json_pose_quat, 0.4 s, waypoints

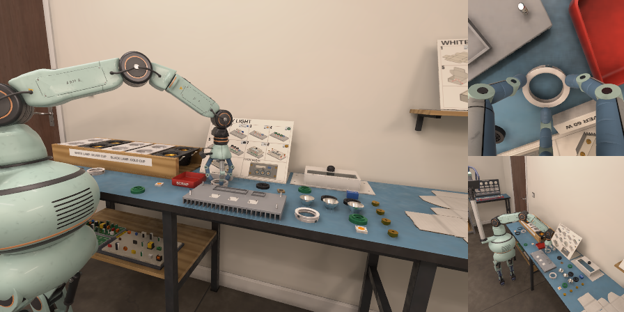R -520 -443 829, 1 0 -100, 48 -88 0, 64, tips 0 -40 147, 34 20 147, -35 20 147. Base. Camera -854 478 1150, 28 -93 -22, -96 -29 3
{"arm": {"position": [-0.520, -0.443, 0.829], "rotation": [0.000, 0.969, 0.247, 0.003], "gripper": 0.064, "thumb": [0.000, -0.040, 0.147], "index": [0.034, 0.020, 0.147], "middle": [-0.035, 0.020, 0.147]}, "base": [0.000, 0.000, 0.000]}

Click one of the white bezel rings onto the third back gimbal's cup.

{"arm": {"position": [-0.520, -0.443, 0.827], "gripper": 0.041, "thumb": [0.000, -0.034, 0.146], "index": [0.027, 0.015, 0.146], "middle": [-0.026, 0.015, 0.145]}}
